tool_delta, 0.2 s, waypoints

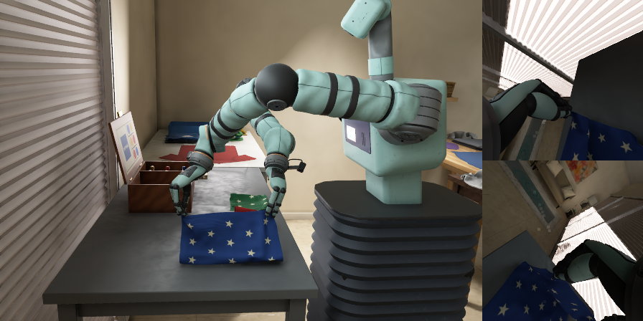R 89 352 901, -21 97 -15, 2 -15 -99, 0, tips 11 34 105, 17 39 104, 2 38 105. L -136 348 884, 1 99 -12, 61 9 79, 0, tips 12 -38 104, 18 -42 105, 4 -37 105. Base. Camera 478, 1 24 97, 100 -3 0

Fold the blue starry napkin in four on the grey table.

R502485506493500499500t504521491i498488494m502493496 L509513507506495500501t503481491i499515493m500506496 B500500500
